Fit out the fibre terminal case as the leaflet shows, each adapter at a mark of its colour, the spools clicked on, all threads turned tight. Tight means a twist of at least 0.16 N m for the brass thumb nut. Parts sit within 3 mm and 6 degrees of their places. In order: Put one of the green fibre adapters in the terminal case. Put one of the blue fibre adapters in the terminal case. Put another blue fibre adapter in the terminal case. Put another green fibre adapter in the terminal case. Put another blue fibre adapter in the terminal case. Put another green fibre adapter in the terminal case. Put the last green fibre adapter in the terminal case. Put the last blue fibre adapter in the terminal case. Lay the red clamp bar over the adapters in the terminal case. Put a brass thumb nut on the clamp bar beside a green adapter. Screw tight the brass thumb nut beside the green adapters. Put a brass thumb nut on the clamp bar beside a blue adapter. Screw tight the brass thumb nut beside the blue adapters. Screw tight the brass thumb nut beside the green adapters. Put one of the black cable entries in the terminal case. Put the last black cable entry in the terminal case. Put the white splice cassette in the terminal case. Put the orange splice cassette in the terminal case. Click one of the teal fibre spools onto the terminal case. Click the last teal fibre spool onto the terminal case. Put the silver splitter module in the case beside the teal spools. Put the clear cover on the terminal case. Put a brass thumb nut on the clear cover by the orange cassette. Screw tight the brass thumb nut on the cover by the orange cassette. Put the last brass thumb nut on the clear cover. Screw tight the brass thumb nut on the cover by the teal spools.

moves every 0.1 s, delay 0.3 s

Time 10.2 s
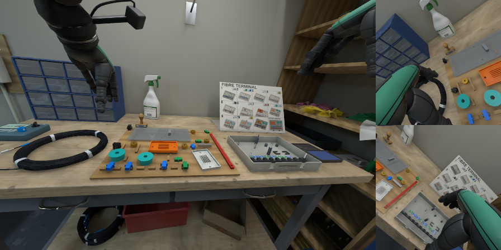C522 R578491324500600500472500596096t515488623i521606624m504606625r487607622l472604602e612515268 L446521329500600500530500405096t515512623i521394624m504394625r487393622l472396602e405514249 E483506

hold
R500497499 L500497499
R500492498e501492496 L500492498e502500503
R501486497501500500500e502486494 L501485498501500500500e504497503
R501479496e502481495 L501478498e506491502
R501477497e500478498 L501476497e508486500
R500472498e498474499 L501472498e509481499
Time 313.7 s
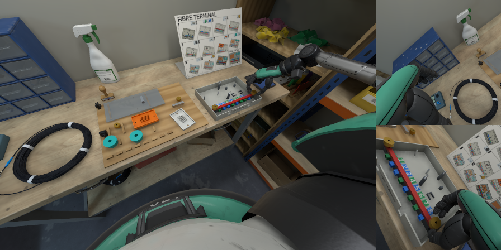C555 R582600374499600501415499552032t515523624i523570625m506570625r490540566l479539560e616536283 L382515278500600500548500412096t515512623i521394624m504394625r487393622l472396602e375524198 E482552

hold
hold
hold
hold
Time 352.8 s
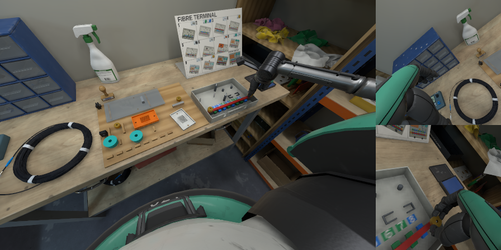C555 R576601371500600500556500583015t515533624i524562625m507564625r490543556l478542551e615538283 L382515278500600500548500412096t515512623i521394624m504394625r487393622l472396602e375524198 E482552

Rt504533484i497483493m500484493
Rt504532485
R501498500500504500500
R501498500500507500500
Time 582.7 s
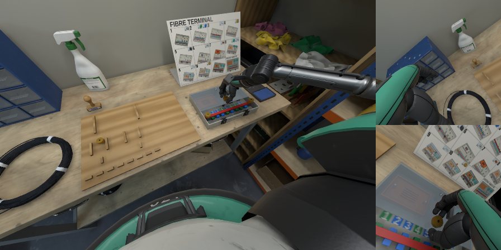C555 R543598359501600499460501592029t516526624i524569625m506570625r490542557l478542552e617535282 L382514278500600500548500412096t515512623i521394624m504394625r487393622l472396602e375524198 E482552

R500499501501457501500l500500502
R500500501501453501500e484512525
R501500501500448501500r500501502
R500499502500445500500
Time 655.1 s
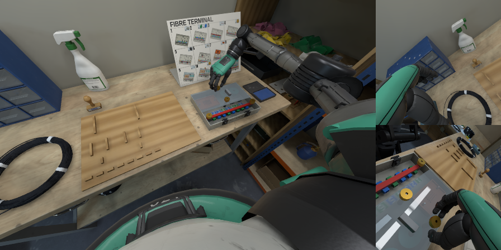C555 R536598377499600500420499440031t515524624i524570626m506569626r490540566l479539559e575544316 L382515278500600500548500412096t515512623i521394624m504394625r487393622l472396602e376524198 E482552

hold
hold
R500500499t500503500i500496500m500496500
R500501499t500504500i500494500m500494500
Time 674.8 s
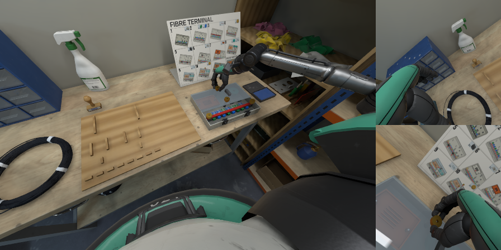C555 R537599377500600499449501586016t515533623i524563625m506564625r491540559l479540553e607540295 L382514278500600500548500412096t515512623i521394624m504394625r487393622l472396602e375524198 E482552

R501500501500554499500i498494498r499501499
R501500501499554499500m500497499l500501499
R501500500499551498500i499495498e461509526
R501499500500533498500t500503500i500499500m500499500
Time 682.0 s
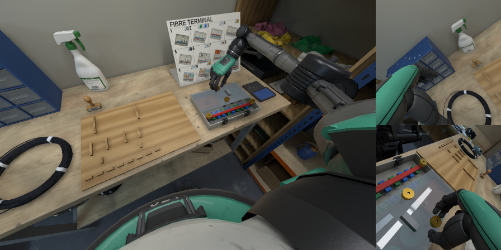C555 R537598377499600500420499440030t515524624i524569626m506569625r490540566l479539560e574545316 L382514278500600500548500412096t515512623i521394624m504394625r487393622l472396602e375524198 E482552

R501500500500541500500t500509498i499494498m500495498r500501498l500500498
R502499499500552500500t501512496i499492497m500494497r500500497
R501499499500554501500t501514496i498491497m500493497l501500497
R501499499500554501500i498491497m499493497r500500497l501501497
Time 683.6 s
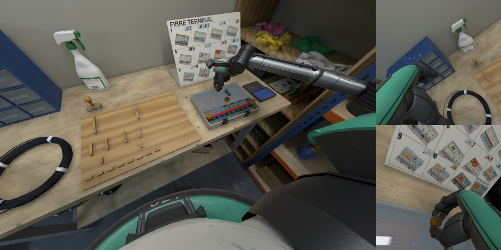C555 R536598378499600500501500600016t516532623i524563625m506564624r490541557l478541552e603543298 L382514278500600500548500412096t515512623i521394624m504394625r487393622l472396602e375524198 E482552

R501499500499530499500t500502500i500499500m500499500r500499500
R502499500500507499500t501500500i500501500m500501500l500499500
R502499499500479500500t500499500i500502500m500502500r500499500
R501499499500458500500i500503500m500503500
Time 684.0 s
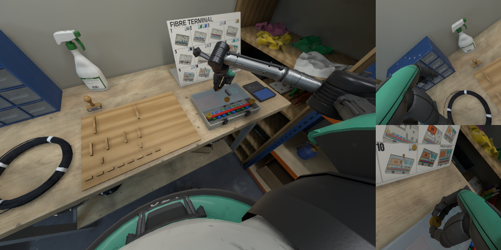C555 R536598378499600500569500573017t516531623i524563625m506563624r490542556l478542551e589549308 L382515278500600500548500412096t515512623i521394624m504394625r487393622l472396602e375524198 E482552

R501499498500447501500t499499499i500503500m500503500
R500498498501445501500t500498499i500503500m500503500
R499498499501445501500t500498500
R499498500501446501500t500498500i500502500m500502500r500499502l501500501
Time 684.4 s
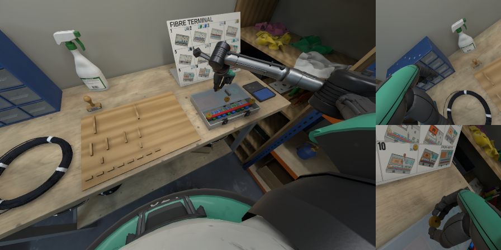C555 R537598378500600500561500579021t516529624i524565625m507564624r490541556l478541551e593547306 L382515278500600500548500412096t515512623i521394624m504394625r487393622l472396602e375524198 E482552

R500498500501450502500t500498501e515488486
R500498500502453502500i500501500l500500501
R501497501502455502500t500498501m500501501r500500502l500499502
R501498502501456501500r500501505l501499505
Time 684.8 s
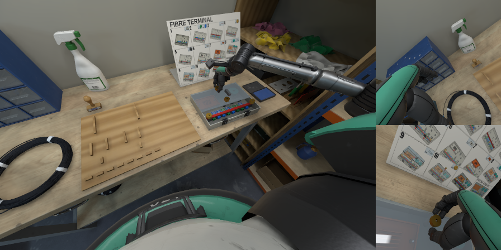C555 R537598377501600499489501599026t516527623i524568625m507568624r490541556l478541551e605543297 L382514278500600500548500412096t515512623i521394624m504394625r487393622l472396602e375524198 E482552

R500498502501455501500l500500504
R500499502501452501500r500499503l500500503
R500499501501449501500t499499500r500499503l500500502
R499499501501447501500r500500502
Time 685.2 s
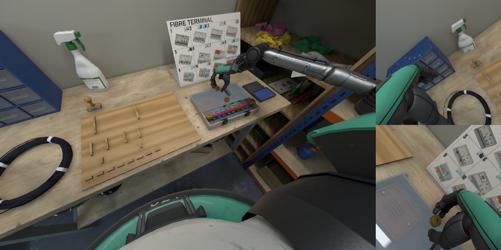C555 R537598377501600499424501565030t516525624i524569625m507570625r490540560l478540554e606541296 L382515278500600500548500412096t515512623i521394624m504394625r487393622l472396602e375524198 E482552

R499499501500446500500r500500502l500500502e452503534
R500500502500446500500l500500501
R500499502500452500500t500504500i500497500m500496500r500500501l501499502
R499500500500472499500i500495500m500495500l501499501
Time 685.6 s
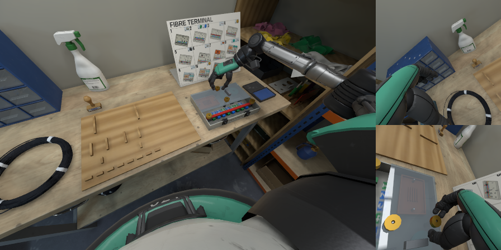C555 R537598377500600501400500499030t515524624i524570625m507570625r490540564l478540558e595546305 L382514278500600500548500412096t515512623i521394624m504394625r487393622l472396602e375524198 E482552

Rt500504500m500495500
R502500499t500504500i500496500m500497500
R502500500500507499500t501505499m500497499
R501501500500526499500t501513496i499494498m499494497r500500498l500500498
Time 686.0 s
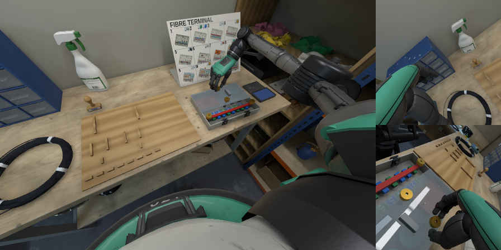C555 R537598377498600500418498442028t515525624i524568625m507568625r490540566l479539559e575545316 L382515278500600500548500412096t515512623i521394624m504394625r487393622l472396602e375524198 E482552

R501501500500544500500t501515495i498493497m499492496r500500497e553504473
R501500499500553501500t501514496i498492498m499491497l501500497
R501499498500554501500t502515495i499491497m500491497r500500497
R500499499500554501500t502517494i499489497m500490496r500500497l501501497
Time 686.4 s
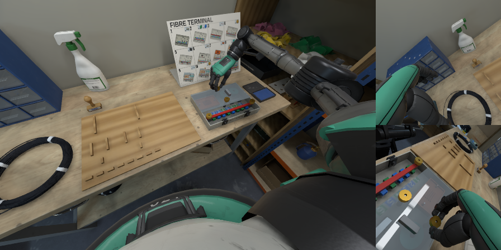C555 R537599378501600500412501453018t515531624i524564625m506564625r491540566l479539559e580546314 L382515278500600500548500412096t515512623i521394624m504394625r487393622l472396602e375524198 E482552

R500499499500553501500t502516495i499490497m500490496
R500499499500549501500t502514496i498492498m500491497r499500497l500500498
R500500499500545501500t502513496m500492497r499500497l500500498
R500500499500543501500t502512497i498493498m500493498l500500498
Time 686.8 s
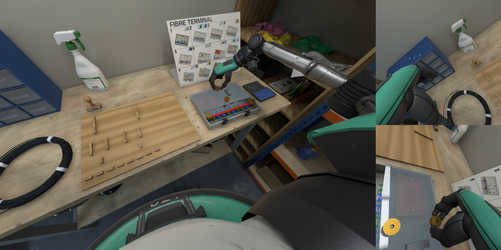C555 R537599377501600500403501526016t515532623i524563625m506564625r491540562l479539556e600545301 L382514278500600500548500412096t515512623i521394624m504394625r487393622l472396602e375524198 E482552

R499500499500544500500t502510497i499494498r500501498l500501498
R499500499500546500500t502509498m500494498
R500501499500549499500t502508498l500501499
R500501500500552499500i499495499r500501499l500501499
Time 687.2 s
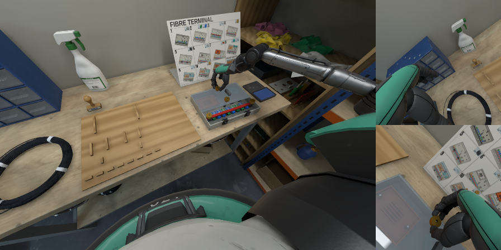C555 R537598377500600499440500580017t514532623i524564625m506564625r490540558l479540553e607541295 L382514278500600500548500412096t515512623i521394624m504394625r487393622l472396602e375524198 E482552

R500501500499554499500t501508498
R501501500499554499500t501508498m500495498r500501499l500501499
R501501501500554499500t501507498r500502499e462510527
R501501501500546498500t501505499i500497499m500497499r500501500
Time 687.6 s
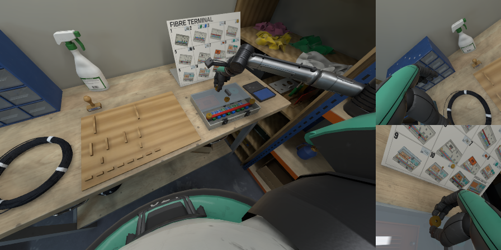C555 R537598378500600500504500600017t515531624i524564625m507564625r490541557l478541552e603544298 L382514278500600500548500412096t515512623i521394624m504394625r487393622l472396602e375524198 E482552

R501500500500527498500t501501500i500501500m500499500r500499500
R501499499500502499500t501500500i500502500m500501500l500499501
R501499499500474500500t501499500i500503500m500503500
R501499499500455500500t501499500i500502500m500503500
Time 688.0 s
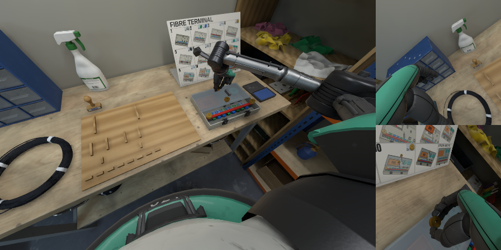C555 R536598378499600500565500576018t514530624i524563625m507564625r490542556l478542551e589549308 L382514278500600500548500412096t515512623i521394624m504394625r487393622l472396602e375524198 E482552

R500499499500447501500t501498500i500503500m500504500e538484475
R500498499500445501500t500497499i500504500m500504500
R499498499501445501500t500497500r500499502l501500502
R499498499501447502500t500497500r500499506l501499504
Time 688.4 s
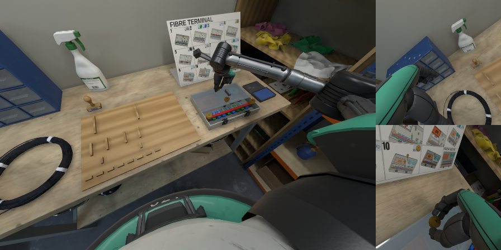C555 R537598378500600500550500587022t515528624i524566625m507566625r490541556l478541552e594548305 L382515278500600500548500412096t515512623i521394624m504394625r487393622l472396602e375524198 E482552

R501498500501451502500r500499505l500499503
R501497501502453502500l501498503
R501498501502455501500r500500502l501498503
R500499502501456501500t500499500r500500502
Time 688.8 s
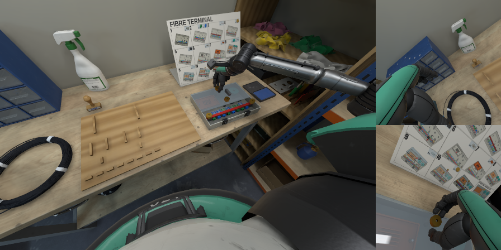C555 R537598377501600499475501597029t515525624i524570625m507569625r490540559l478541554e605542296 L382514278500600500548500412096t515512623i521394624m504394625r487393622l472396602e375524198 E482552

R500499502500455501500r500500502l500500502
R500499502500451501500r500500502
R500499501501457501500l500500501e476507521
R499499500501476501500r500500502l500500501
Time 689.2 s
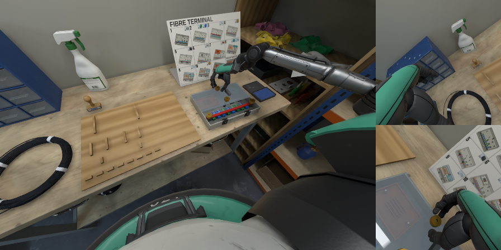C555 R537598377501600500421501562030t515524624i524570625m507570625r491539563l479538557e605542296 L382514278500600500548500412096t515512623i521394624m504394625r487393622l472396602e375524199 E482552

Rr500501501
R501500499500499500500
hold
hold
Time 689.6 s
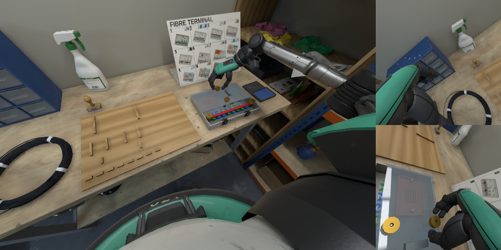C555 R537598377500600500401500511031t515524624i524570625m507570625r491539565l479538559e598545303 L382514278500600500548500412096t515512623i521394624m504394625r487393622l472396602e375524198 E482552

R499502501500502500500
R499503500500503500500t500502500i500498500m499498500
Rt500507500i500492500m499492500
Rt500506500i500494500m500495500
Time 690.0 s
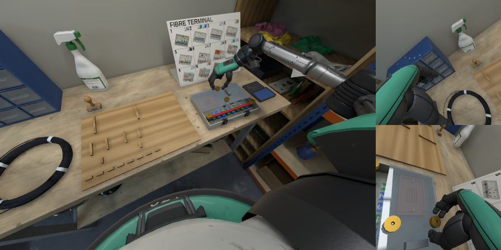C555 R537598377500600500401500510031t515524624i524570625m507570625r491540566l479539559e597545303 L382514278500600500548500412096t515512623i521394624m504394625r487393622l472396602e375524198 E482552

Rt501509498i499496499m500496499r499500499l500501499
Rt502521493i498491497m500491496r499500497l500501498
Rt504531487i497486495m499485493l501500497
Rt503528488i498486495r500500497l501501497
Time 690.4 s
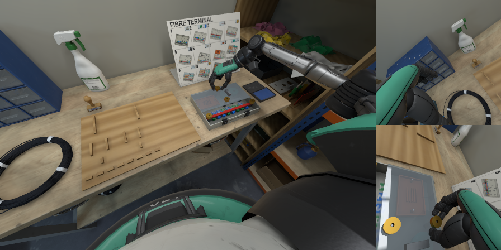C555 R537599377500600500401500513023t515528624i524565625m506565625r491540566l479539559e598545303 L382515278500600500548500412096t515512623i521394624m504394625r487393622l472396602e375524198 E482552

Rt503526490i498486495r500500497
Rt503526489i498485495m500485494l501501498
Rt504530487i497484495m500484493r500500497l500500498
R500499500500501500500t503524491i498488496m500487495l500500498
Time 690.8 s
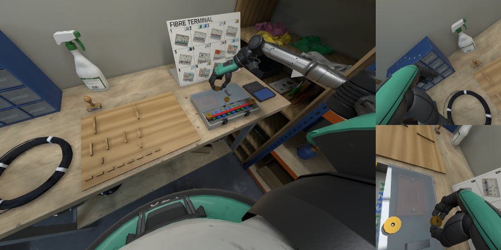C555 R537599377500600500401500513015t515533623i523563625m506564624r490540563l479539557e598545303 L382514278500600500548500412096t515512623i521394624m504394625r487393622l472396602e375524198 E482552

R500499500500506500500t503523491m500488495r500501497l500500498
R500499500500511500500t504527488i498486495m500486494l500501498
R500499500500514500500t504531486i497485494m499484492r500501498
R500499500500515500500t506534483i497483493m499482491r500501498l500501499
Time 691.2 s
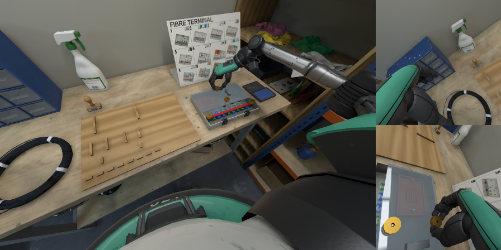C555 R537599377500600500401500513015t515533623i523563625m506563625r490540559l479540554e598545303 L382515278500600500548500412096t515512623i521394624m504394625r487393622l472396602e375524198 E482552

R500499500500515500500t506533484l500501499
R500499500500515500500r500501499
R499499500500515500500t507533484r500502499
R499499499500514500500
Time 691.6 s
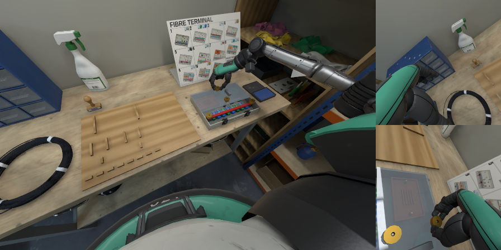C555 R537599377500600500405500531015t513533623i524562625m505563625r490541557l478541552e601544300 L382514278500600500548500412096t515512623i521394624m504394625r487393622l472396602e375524198 E482552

hold
R500499500500503500500t509532485i497485494m499483492
hold
Rt509531486i497486495
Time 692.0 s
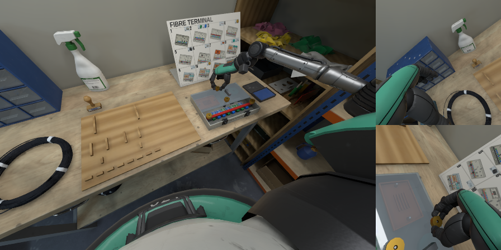C555 R536599377500600500412500548014t512533623i524562624m506564625r490543556l478542551e604543297 L382514278500600500548500412096t515512623i521394624m504394625r487393622l472396602e375524198 E482552

hold
hold
R500499500500506500500t509530487m500484493
R500499500500511500500
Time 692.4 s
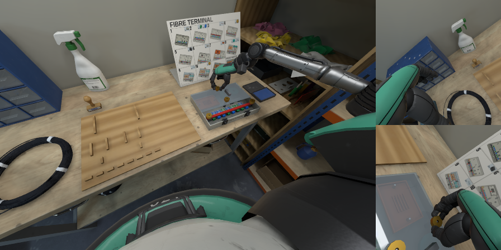C555 R536599377500600500414500552014t512533623i525561624m506564625r490543556l478542551e604543297 L382515278500600500548500412096t515512623i521394624m504394625r487393622l472396602e375524198 E482552

R500499500500514500500
R500500500500514500500
R500500499500513500500t510529487
R500500499500513500500t511529487i496487495
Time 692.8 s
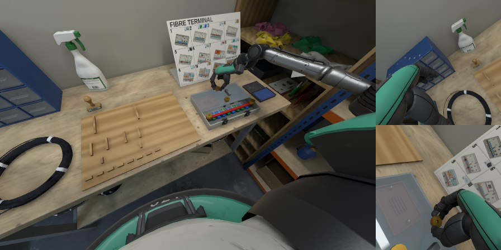C555 R536599377500600500420500560015t512533623i525562625m507564625r490543556l478542551e605542296 L382515278500600500548500412096t515512623i521394624m504394625r487393622l472396602e375524198 E482552

R500500500499514500500
R500500499499513500500
R500500499500508500500
Rt513529486i498485494
